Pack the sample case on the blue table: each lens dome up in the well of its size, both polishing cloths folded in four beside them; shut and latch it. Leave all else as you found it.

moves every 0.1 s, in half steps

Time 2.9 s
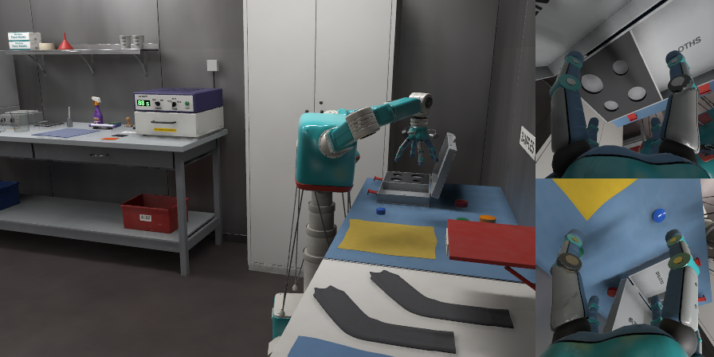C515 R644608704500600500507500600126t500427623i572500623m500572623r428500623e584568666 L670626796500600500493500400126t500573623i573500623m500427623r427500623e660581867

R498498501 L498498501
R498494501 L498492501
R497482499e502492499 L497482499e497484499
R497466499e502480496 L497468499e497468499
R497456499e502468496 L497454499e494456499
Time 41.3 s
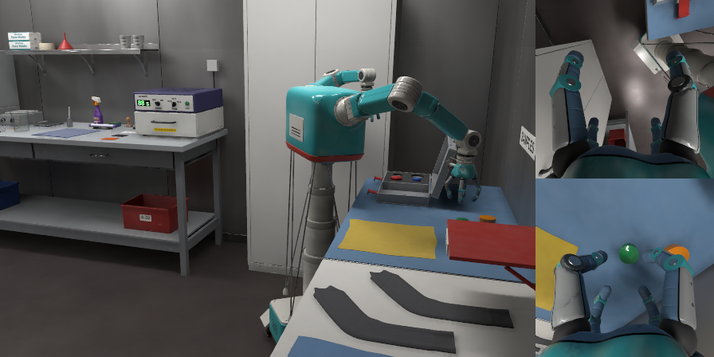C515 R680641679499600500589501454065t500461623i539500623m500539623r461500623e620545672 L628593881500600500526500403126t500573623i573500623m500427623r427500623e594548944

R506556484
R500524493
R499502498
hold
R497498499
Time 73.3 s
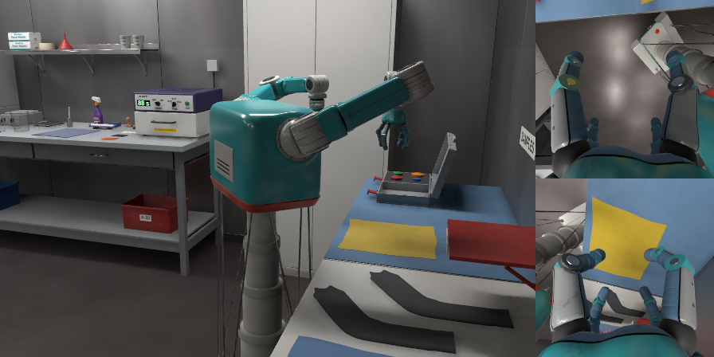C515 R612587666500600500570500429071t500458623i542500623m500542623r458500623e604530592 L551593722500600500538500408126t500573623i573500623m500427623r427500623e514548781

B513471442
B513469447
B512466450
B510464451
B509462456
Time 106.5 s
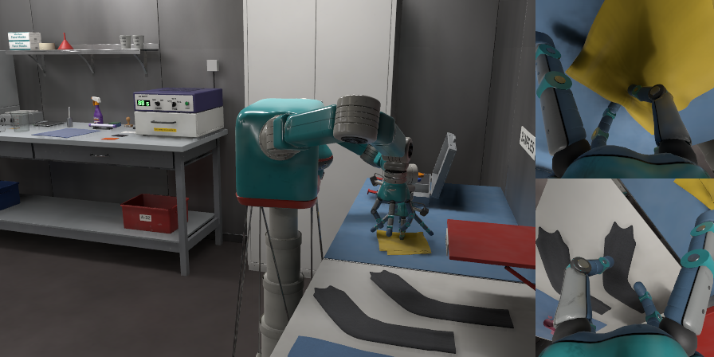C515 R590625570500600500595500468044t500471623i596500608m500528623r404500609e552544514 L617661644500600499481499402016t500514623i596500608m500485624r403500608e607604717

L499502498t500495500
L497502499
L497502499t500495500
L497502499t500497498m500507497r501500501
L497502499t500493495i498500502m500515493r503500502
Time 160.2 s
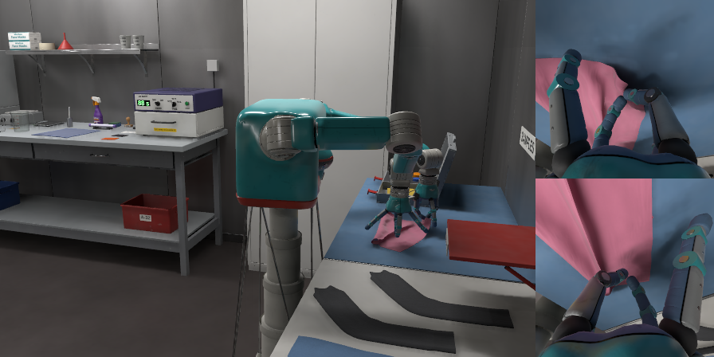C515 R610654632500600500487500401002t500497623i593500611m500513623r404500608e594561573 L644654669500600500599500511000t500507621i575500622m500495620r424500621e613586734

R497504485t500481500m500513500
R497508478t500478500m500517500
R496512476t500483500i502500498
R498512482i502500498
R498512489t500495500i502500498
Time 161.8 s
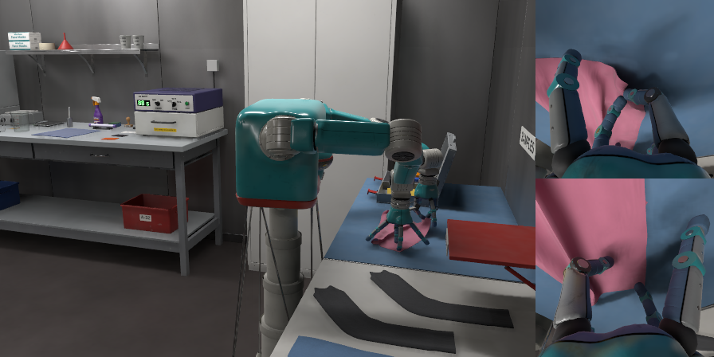C515 R610661626500600500487500401045t500472623i593500612m500530623r404500608e593566570 L644654669500600500599500511000t500507621i575500622m500495620r424500621e613586734

Rt500505500m500499500
Rt500505500
Rt500505500
Rt500505500
Rt500505500m500500501
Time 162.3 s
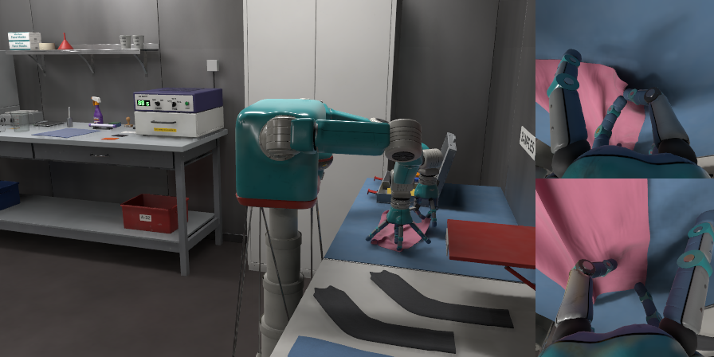C515 R610662626500600500487500401039t500478623i596500609m500530623r404500608e593566570 L644654669500600500599500511000t500507621i575500622m500495620r424500621e613586734

Rt500505500
Rt500506498i499500500m500492498r501500501
Rt500510495i497500503m500484495r505500504
Rt500514492i495500504m500477491
Rt500511494i495500504r505500504
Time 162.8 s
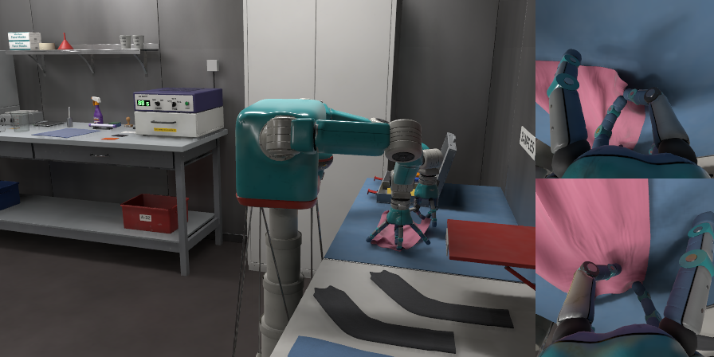C515 R610662626500600500487500401019t500487620i594500610m500520620r407500611e593566570 L644654669500600500599500511000t500507621i575500622m500495620r424500621e613586734

Rt500507497i495500504m500488495r505500504
Rt500504500i495500504m500495499r505500504
Rt500503500i494500504r506500504
Rt500503500i494500504m500497501r506500504
Rt500505499i494500504m500495499r506500504
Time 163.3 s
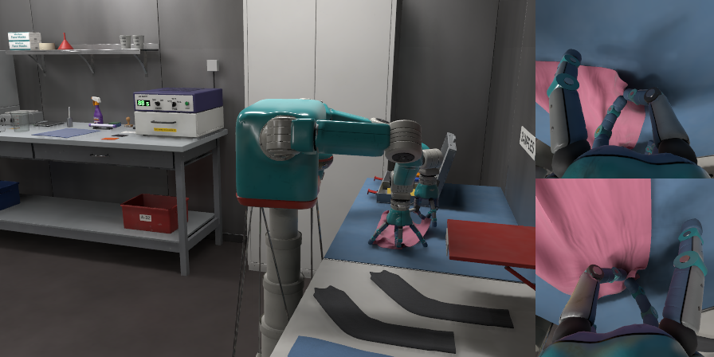C515 R610663626500600500487500401001t500495618i586500617m500509616r414500616e593567570 L644654669500600500599500511000t500507621i575500622m500495620r424500621e613586734

Rt500506499i494500503m500494499r506500503
Rt500507498i495500503m500493498r506500503
Rt500508497m500491497r505500503
Rt500509496i496500502m500490496r505500503
Ri497500501r504500502
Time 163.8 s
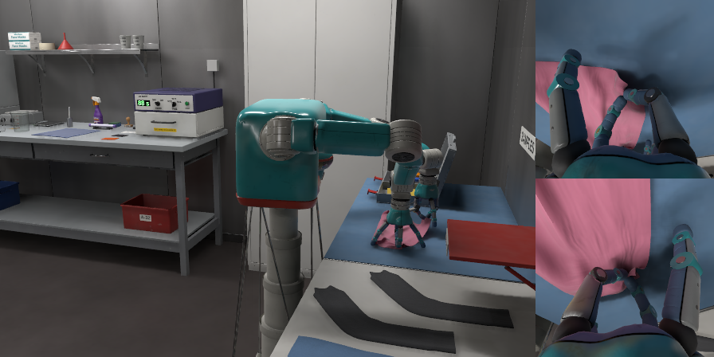C515 R610662626500600500487500401000t500496620i580500620m500509619r421500621e593566570 L644654669500600500599500511000t500507621i575500622m500495620r424500621e613586734

Rt500509495m500489494r502500501
Ri498500501r501500500
Ri498500501r501500500
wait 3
R497498499
R497494499
R497492499
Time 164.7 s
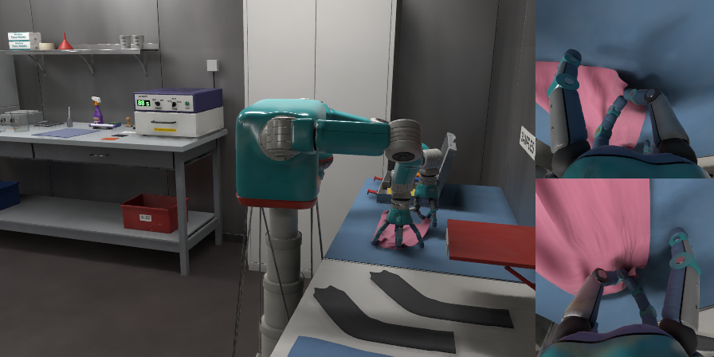C515 R610662626500600500487500401000t500497620i576500622m500509620r425500622e593566570 L644654669500600500599500511000t500507621i575500622m500495620r424500621e613586734

R497488499m500488493
R498478501
R498470501
R498468501
R498468501t500508495
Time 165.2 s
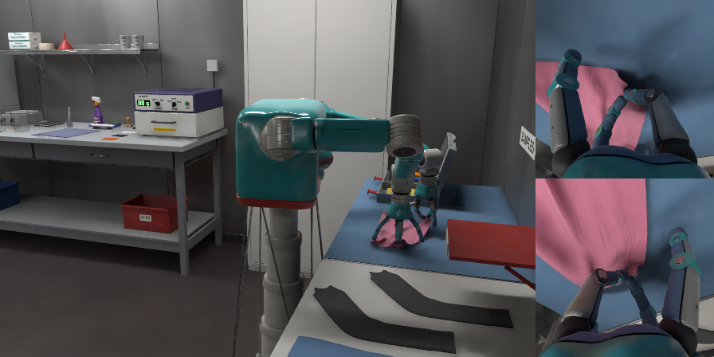C515 R610656626500600500487500401000t500498620i576500622m500509620r425500622e593562569 L644654669500600500599500511000t500507621i575500622m500495620r424500621e613586734

R497478499
hold
R500496500
hold
hold
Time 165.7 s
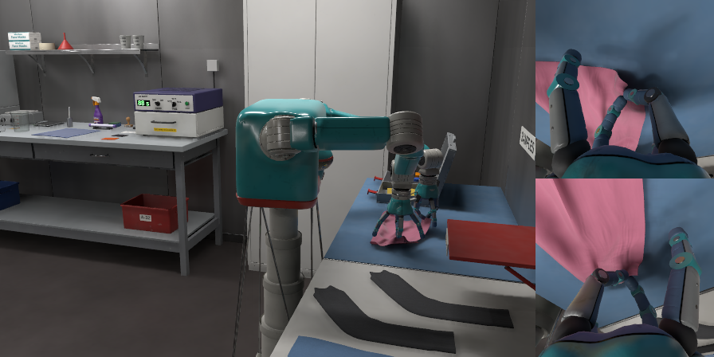C515 R610654626500600500487500401000t500498620i576500622m500509620r425500622e593561568 L644654669500600500599500511000t500507621i575500622m500495620r424500621e613586734

hold
R492466503e497472499 L487462506e501500502
R486432504e495448496 L478426510e504462524
R483418507 L472410511
R480420506 L471412510
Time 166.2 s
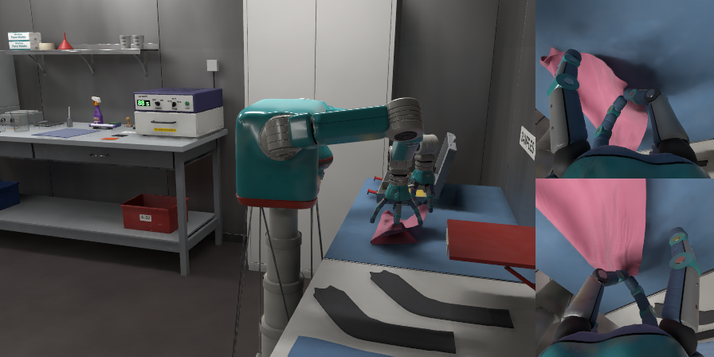C515 R608640627500600500487500401000t500498620i576500622m500509620r425500622e592552567 L639639671500600500599500511000t500507621i575500622m500495620r424500621e614580738

R482422505500496500500 L470416513500498500500
R480422506498494501500 L467418515500496500500
R475424509498490501500 L461420516500494500500
R473424510500486500500 L454422518500490500500
R469426511500482500500 L449426521500488500500
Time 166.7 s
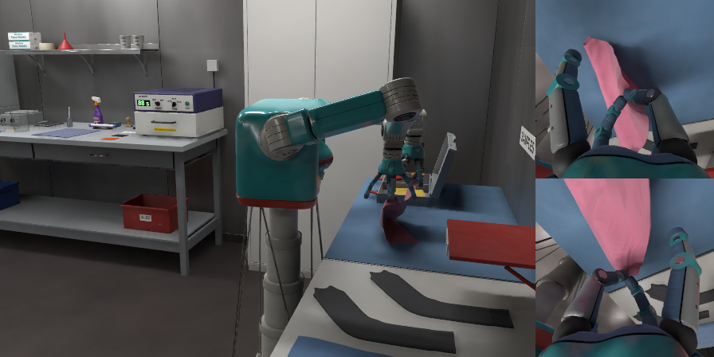C515 R602620629500600500496500400000t500498620i576500622m500509620r425500622e588539565 L629618675501600500598499517000t500507621i575500622m500495620r424500621e612569745

R466428510500478500500 L448430522500486500500
R463430513501474502500 L446432524501486502500
R464428514501474502500t500508495e482458502 L445432522501484502500
R463428513500474500500 L445432522500484500500
R463428513500472500500 L444432525500484500500
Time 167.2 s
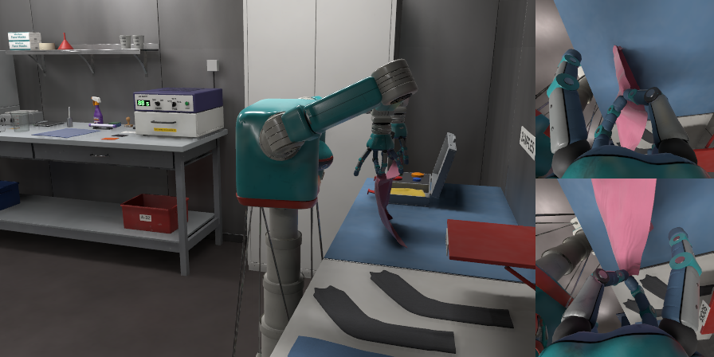C515 R592601633500600500521500402000t500498620i575500622m500509620r425500622e584528564 L615600682501600500595499531000t500507621i575500622m500495620r424500621e609558753

R461430514500472500500 L444432525498484501500
R464430514500474500500 L445432522498486501500
R466432513498474501500 L448434522501486502500
R467438512498476501500 L451440520501486502500
R478460507500484500500 L467462512
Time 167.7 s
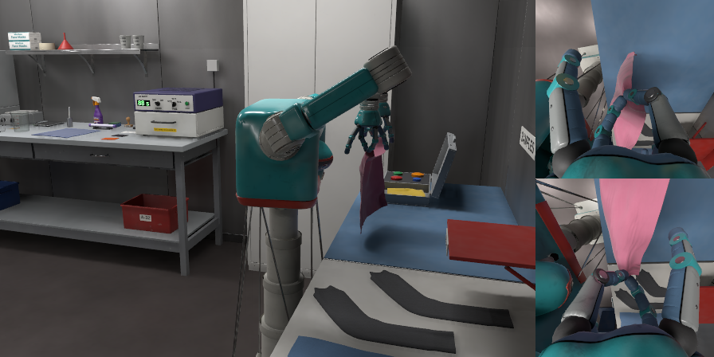C515 R583584636500600500543500410000t500498620i575500622m500509620r425500622e579520565 L601583687500600500590500544000t500507621i575500622m500495620r424500621e604547758

R491482504 L484484505500496500500
hold
L500496500
hold
hold
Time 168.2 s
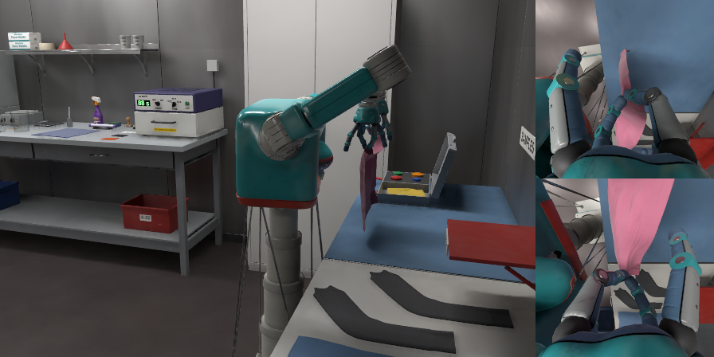C515 R583583636500600500544500410000t500498620i575500622m500509620r425500622e579519565 L600582688500600500589500545000t500507621i575500622m500495620r424500621e603546759

hold
hold
hold
hold
hold
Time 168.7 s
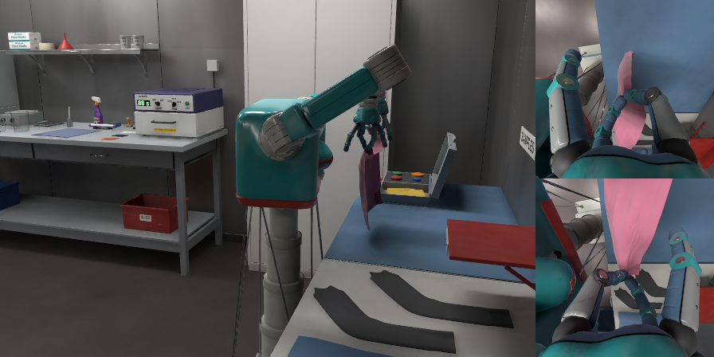C515 R583583636500600500544500410000t500498620i575500622m500509620r425500622e579519565 L600583688500600500589500545000t500507621i575500622m500495620r424500621e603546758

R506528494 L509528499
R515558490 L519560500
R520568487e518532495 L525570498
R524566486e516532495 L527568497
R529562486e517536493 L531562492
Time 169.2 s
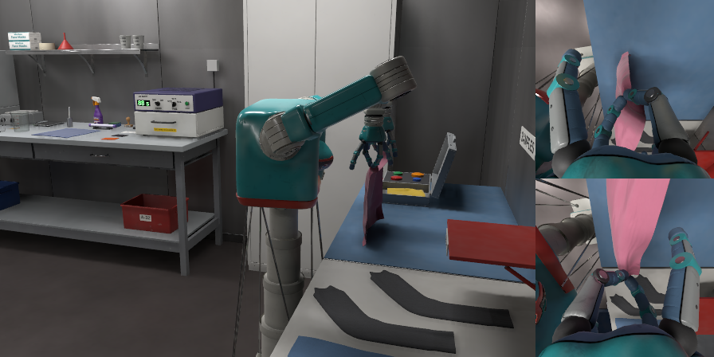C515 R588599633500600500544500410000t500498620i575500622m500509620r425500622e583526564 L606599687500600500589500545000t500507621i575500622m500495620r424500621e605554759

R538558485e518540491 L539558486
R547554484e516540492 L548554485
R547552484e514538493 L548552485
R547552484e514538496 L546550486
R547552484 L547550484
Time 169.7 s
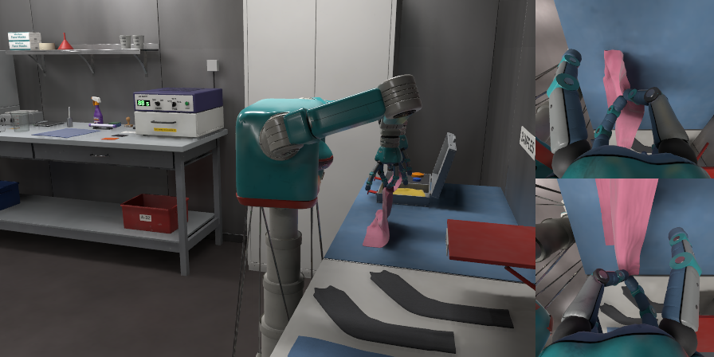C515 R601614629500600500544500410000t500498620i575500622m500509620r425500622e587537562 L619614683500600500589500545000t500507621i575500622m500495620r424500621e608564755

R547552484 L547552484
R547550484 L547552484
R547550484 L547552484500500500500
R547552484 L547552484
R548552485 L547550484
